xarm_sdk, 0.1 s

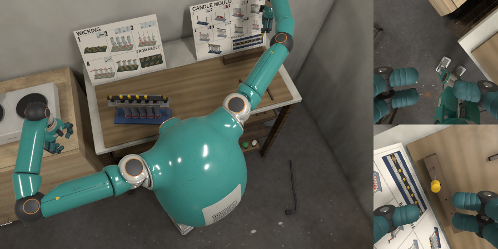R 388 -697 1085, 1 1 -100, -82 58 0, 30, tips 0 -24 130, 12 23 131, -12 23 130. L 325 399 1124, 1 0 -100, 49 -87 0, 32, tips 0 25 129, 12 -24 131, -12 -24 131. Base. Camera -369 249 2193, 40 -25 -88, -55 -84 -2
right.set_servo_cartesian([387.9, -696.9, 1084.7, -179.8, 0.8, -125.2])
right.set_gripper_position(203)
right.move_thumb(0.0, -24.2, 129.9)
right.move_index(11.5, 22.9, 130.7)
right.move_middle(-11.5, 23.0, 130.3)
left.set_servo_cartesian([325.3, 398.8, 1123.7, 179.9, -0.3, 29.1])
left.set_gripper_position(214)
left.move_thumb(0.0, 24.9, 129.2)
left.move_index(11.5, -24.0, 130.6)
left.move_middle(-11.5, -23.9, 130.5)
base.move(0.0, 0.0, 0.0)

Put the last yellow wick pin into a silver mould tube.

right.set_servo_cartesian([390.4, -707.4, 1069.7, -179.3, 0.5, -125.1])
right.set_gripper_position(202)
right.move_thumb(0.0, -24.5, 130.2)
right.move_index(11.5, 23.0, 130.8)
right.move_middle(-11.5, 23.1, 130.4)
left.set_servo_cartesian([324.9, 399.0, 1123.9, 179.9, -0.3, 29.1])
left.move_thumb(0.0, 25.7, 129.1)
left.move_index(11.5, -23.9, 130.7)
left.move_middle(-11.5, -24.6, 130.8)
base.move(-0.1, -0.2, 0.0)
